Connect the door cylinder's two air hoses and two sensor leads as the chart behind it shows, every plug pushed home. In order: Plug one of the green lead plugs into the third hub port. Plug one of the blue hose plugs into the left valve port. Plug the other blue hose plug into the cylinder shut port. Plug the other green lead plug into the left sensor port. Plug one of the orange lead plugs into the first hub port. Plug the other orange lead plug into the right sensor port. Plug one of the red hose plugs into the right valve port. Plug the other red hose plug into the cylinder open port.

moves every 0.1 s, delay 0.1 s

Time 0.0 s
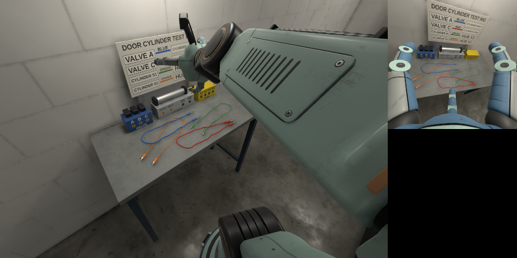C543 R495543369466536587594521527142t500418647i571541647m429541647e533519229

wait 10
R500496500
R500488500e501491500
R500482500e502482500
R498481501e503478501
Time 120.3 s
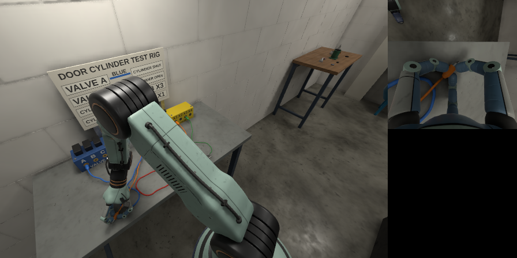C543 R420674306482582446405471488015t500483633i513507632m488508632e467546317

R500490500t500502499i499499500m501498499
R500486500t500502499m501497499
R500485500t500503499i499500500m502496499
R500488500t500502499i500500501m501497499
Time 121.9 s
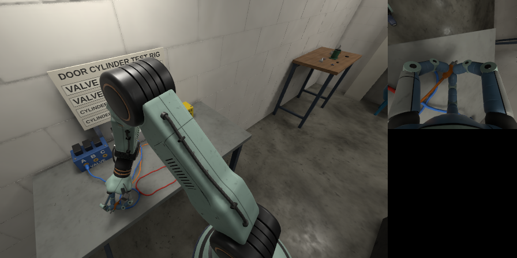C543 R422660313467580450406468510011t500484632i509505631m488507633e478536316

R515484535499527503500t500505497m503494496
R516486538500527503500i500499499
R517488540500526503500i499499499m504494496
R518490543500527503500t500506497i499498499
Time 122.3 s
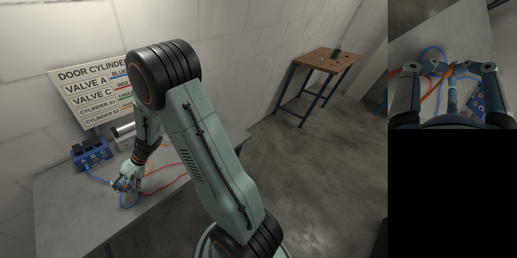C543 R428653330446577466420464548011t500484632i509505630m488507633e490529317

R519492545500527502500t500506496i498498499m505493495
R520494546500527502500
R520495548501527502500
R521498548501526502500i499499500
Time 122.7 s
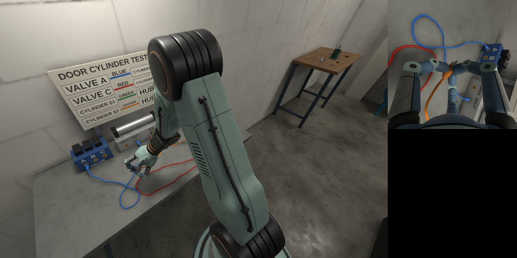C543 R437649350434574491447462576010t500484633i508504630m488507633e498526319

R520500549501525502500
R520502550501525502500
R519503550501524502500
R518506550501523501500
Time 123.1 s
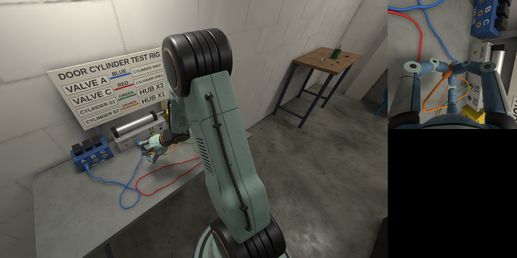C543 R446648373433572517481460590010t500484633i508504630m488507633e503527323

R516509551501523502500
R514511551500522502500
R512513549500521502500
R509515546500521503500
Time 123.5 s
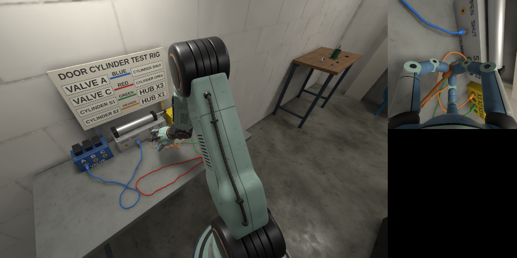C543 R454652396440570539513461591010t500484633i508504630m488507633e503532331

R505517541500519503500i500500501m505492495
R502517536500516502500
R499517530500512502500
R497516524501508502500
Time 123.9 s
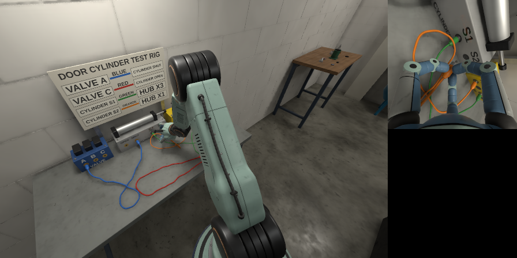C543 R457659415450568554540463584010t500484633i508504630m488507633e501541339

R496513517
R496508510
R498504504i501500500m505494495
R499501501t500505496i502501501m504495496
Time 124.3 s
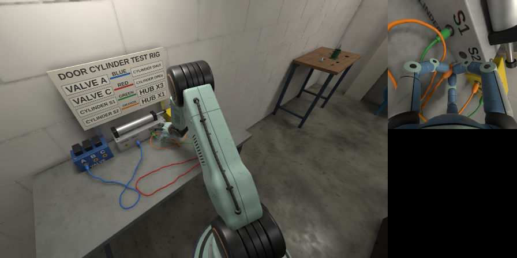C543 R456664423453567557546463581010t500484633i509504631m488507633e499547344

hold
hold
hold
hold
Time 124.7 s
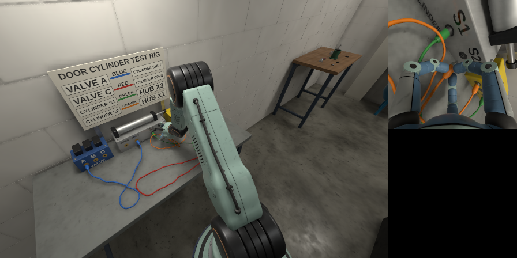C543 R456665423453567558546463581011t500485632i510505631m488507633e499548344

hold
R499500502500501500500
R497501505500502500500
R495502508500503500500
R494502509500503500500t500504499i496499498m506496497
